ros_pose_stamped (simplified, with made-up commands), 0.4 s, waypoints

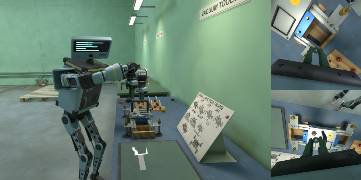R 578 -176 231, 0 0 -100, -78 63 0, 20. L 555 63 138, 0 -1 -100, -81 58 -1, 20. Base. Camera 1100 -1243 529, -41 89 -20, 91 42 -1
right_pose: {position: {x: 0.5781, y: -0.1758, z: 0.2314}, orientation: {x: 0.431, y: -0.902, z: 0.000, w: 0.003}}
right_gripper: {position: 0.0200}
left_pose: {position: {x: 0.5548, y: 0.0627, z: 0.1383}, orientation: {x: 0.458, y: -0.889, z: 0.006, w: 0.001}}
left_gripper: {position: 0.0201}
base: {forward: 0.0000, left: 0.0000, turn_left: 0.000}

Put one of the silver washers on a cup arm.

right_pose: {position: {x: 0.5782, y: -0.1760, z: 0.2313}, orientation: {x: 0.431, y: -0.902, z: 0.000, w: 0.003}}
right_gripper: {position: 0.0004}
left_pose: {position: {x: 0.5778, y: 0.0719, z: 0.1210}, orientation: {x: 0.495, y: -0.869, z: 0.009, w: 0.002}}
left_gripper: {position: 0.0004}
base: {forward: -0.0001, left: 0.0000, turn_left: 0.000}
